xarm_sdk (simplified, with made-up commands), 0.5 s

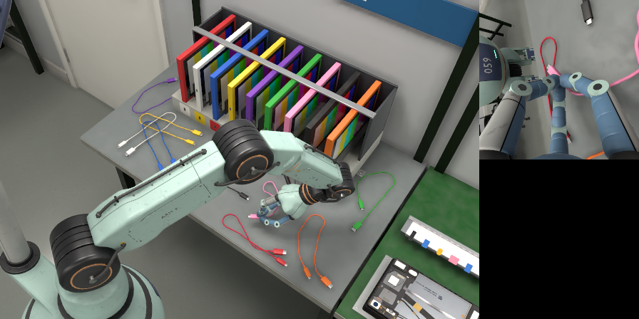R 409 -138 49, -42 59 -69, 41 -56 -72, 0, tips 0 -6 146, 7 4 146, -7 4 145. Base. Camera -185 -526 1205, 48 38 -79, 61 -79 -1
arm.set_servo_cartesian([409.5, -137.8, 48.7, -133.5, -0.2, 36.0])
arm.set_gripper_position(0)
arm.move_thumb(0.0, -6.1, 146.3)
arm.move_index(7.0, 4.2, 145.6)
arm.move_middle(-7.2, 4.1, 145.5)
base.move(0.0, 0.0, 0.0)

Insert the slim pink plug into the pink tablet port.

arm.set_servo_cartesian([406.4, -129.2, 67.1, -135.1, 1.1, 29.8])
arm.move_thumb(0.0, -1.6, 143.3)
arm.move_index(1.6, 1.0, 142.5)
arm.move_middle(-2.4, 1.0, 143.2)
